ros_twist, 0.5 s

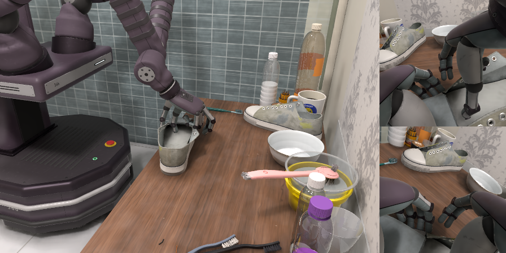R 613 -90 41, -3 16 -99, 97 23 1, 76, tips 14 -4 139, 23 87 141, 7 87 140, -8 32 70, -22 32 63. L 568 -69 33, 12 -49 -87, -97 -23 0, 96, tips 15 14 139, 21 -98 140, 4 -97 141, -13 -92 136, -28 -94 121. Camera 879 -965 521, -26 85 -46, 96 29 0

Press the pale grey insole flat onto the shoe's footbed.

right_twist: {linear: {x: 0.068, y: -0.004, z: 0.003}, angular: {x: 0.00, y: 0.00, z: 0.00}}
right_gripper: {position: 0.076}
right_thumb: {thumb_x: 0.000, thumb_y: 0.000, thumb_z: 0.000}
right_index: {index_x: 0.000, index_y: 0.000, index_z: 0.000}
right_middle: {middle_x: 0.000, middle_y: 0.000, middle_z: 0.000}
right_ring: {ring_x: 0.000, ring_y: -0.001, ring_z: 0.000}
right_little: {little_x: 0.000, little_y: 0.000, little_z: 0.000}
left_twist: {linear: {x: 0.000, y: -0.001, z: 0.000}, angular: {x: 0.00, y: 0.00, z: 0.00}}
left_gripper: {position: 0.081}
left_thumb: {thumb_x: 0.000, thumb_y: 0.000, thumb_z: 0.000}
left_index: {index_x: 0.000, index_y: 0.000, index_z: 0.000}
left_middle: {middle_x: 0.000, middle_y: 0.000, middle_z: 0.000}
left_ring: {ring_x: 0.000, ring_y: 0.000, ring_z: 0.000}
left_little: {little_x: 0.000, little_y: 0.000, little_z: 0.000}
